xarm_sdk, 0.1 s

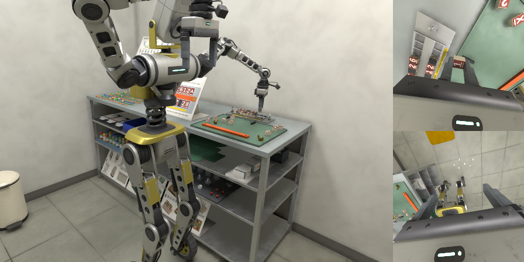R 364 -173 1268, 0 0 -100, 0 -100 0, 110. L 185 650 956, 0 -1 -100, 25 -97 1, 25. Base. Camera 839 -754 1326, -60 73 -34, 76 64 2
right.set_servo_cartesian([364.5, -172.7, 1267.5, -179.9, 0.0, 0.0])
right.set_gripper_position(850)
left.set_servo_cartesian([184.9, 650.3, 955.8, 179.5, -0.1, 14.5])
left.set_gripper_position(192)
base.move(0.0, 0.0, 0.0)

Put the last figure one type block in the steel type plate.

right.set_servo_cartesian([364.5, -172.6, 1267.5, -180.0, 0.0, 0.0])
left.set_servo_cartesian([154.4, 705.2, 954.3, 180.0, -0.2, 7.2])
left.set_gripper_position(115)
base.move(-0.1, 0.0, 0.0)
